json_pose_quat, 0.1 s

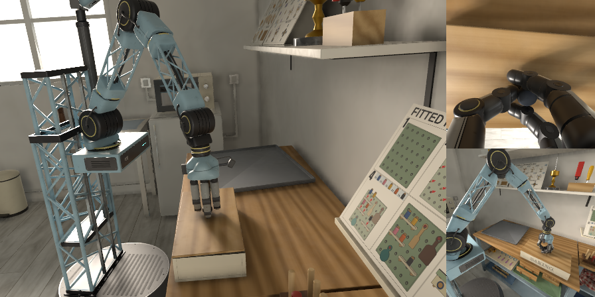R 577 -375 105, 5 -6 -100, 20 -98 7, 20, tips 0 -14 174, 30 -12 171, 0 29 179, -30 -11 170. Camera 789 -1322 604, -15 94 -30, 99 14 -6
{"arm": {"position": [0.577, -0.375, 0.105], "rotation": [0.033, 0.994, 0.099, 0.020], "gripper": 0.020, "thumb": [0.000, -0.014, 0.174], "index": [0.030, -0.012, 0.171], "middle": [0.000, 0.029, 0.179], "ring": [-0.030, -0.011, 0.170]}}

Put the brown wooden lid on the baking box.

{"arm": {"position": [0.576, -0.376, 0.103], "rotation": [0.039, 0.994, 0.097, 0.008], "gripper": 0.005, "thumb": [0.000, 0.002, 0.167], "index": [0.030, -0.011, 0.171], "middle": [0.000, -0.004, 0.166], "ring": [-0.030, -0.012, 0.170]}}
